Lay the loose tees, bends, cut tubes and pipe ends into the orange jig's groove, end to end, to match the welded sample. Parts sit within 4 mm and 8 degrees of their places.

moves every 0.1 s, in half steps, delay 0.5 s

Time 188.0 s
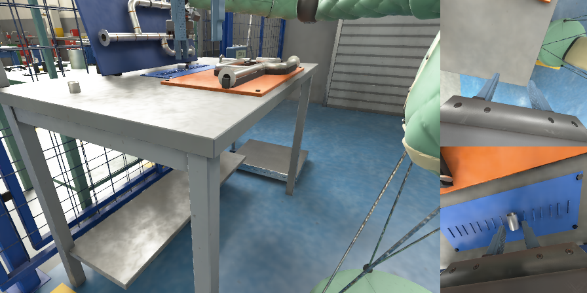C526 R466525500500600500452500412034e591478516 L493505361500600500588500453059e453452242

hold
R502508501500502500500
R504522501
R504532501
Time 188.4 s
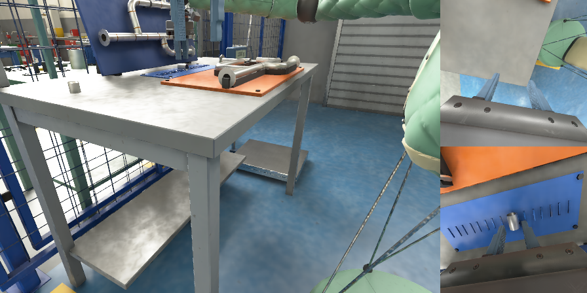C526 R466526500500600500452500412034e591478516 L493505361500600500588500453059e453452242

R504532501
R504524499
R504514499
R502504499
hold
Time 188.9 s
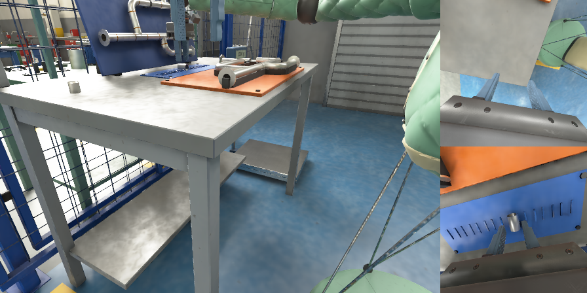C526 R466529500501600500452500412034e592480516 L493505361500600500588500453059e453452242

R502498499500500500466
hold
hold
hold
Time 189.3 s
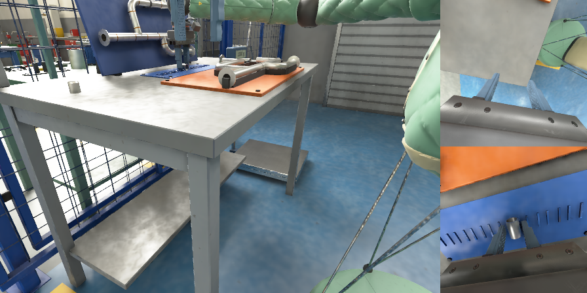C526 R466534500501600500452500412034e592482516 L493505361500600500588500453059e453452242

hold
hold
R502472501
R504444501500502500500
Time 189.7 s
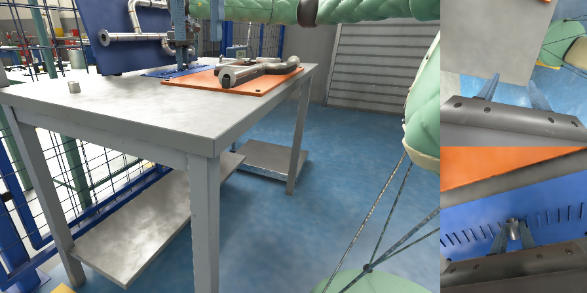C526 R466534500501600500452500412025e592482516 L493505361500600500588500453059e453452242

R520416503500518500500
R540408507500538500500
R567424516500556500500
R589450518500566500500
R600470523500570500500
